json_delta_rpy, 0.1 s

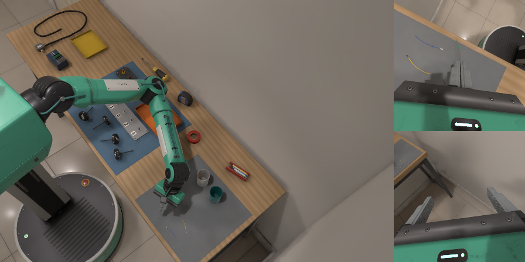R 527 -314 206, 60 53 -60, 63 -78 -5, 110. L 517 280 50, 5 -50 -86, -99 -12 2, 0. Camera 840 29 1389, -30 40 -87, 76 65 4

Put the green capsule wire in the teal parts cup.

{"left": {"position": {"x": 7.1, "y": 11.4, "z": 17.1}, "rotation": {"roll": 3.8, "pitch": 1.3, "yaw": -1.5}}}
